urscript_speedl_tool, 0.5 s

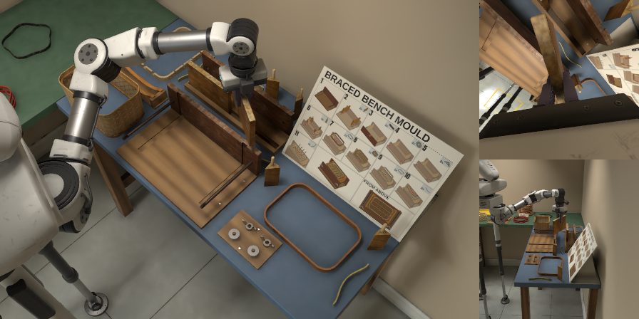R 3 1021 844, 0 100 1, 96 0 27, 16. Base. Camera 1264, 0 84 54, 100 1 0

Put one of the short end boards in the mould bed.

speedl(in_tool([-0.186, -0.163, 0.006, -0.01, 0.00, 1.53]), a=5)
rq_move(254)
set_base([0.000, 0.000, 0.000])
